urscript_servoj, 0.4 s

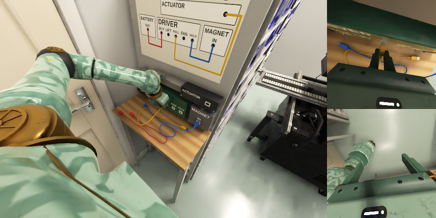R joints 25 145 -35 141 142 -61 28, 223 -411 260, 0 0 -100, 0 -100 0, 110. L joints 93 71 -110 109 81 -62 65, 478 381 79, 38 0 -93, 0 -100 0, 14. Torso joints 392. Base. Head 41 45. Camera 108 53 551, 53 46 -71, 66 -75 0
servoj([0.4424, 2.5300, -0.6134, 2.4667, 2.4826, -1.0697, 0.4820]) # right
rq_move(0) # right
servoj([1.6162, 1.2466, -1.9238, 1.9023, 1.4177, -1.0818, 1.1279]) # left
rq_move(223) # left
set_torso([0.392])
set_base([0.000, 0.000, 0.0000])
set_head([0.7154, 0.7858])

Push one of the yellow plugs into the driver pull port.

servoj([0.4305, 2.5257, -0.6036, 2.4606, 2.4837, -1.0696, 0.4865]) # right
servoj([1.6101, 1.2071, -1.9147, 1.8428, 1.4387, -1.0693, 1.1016]) # left
rq_move(255) # left
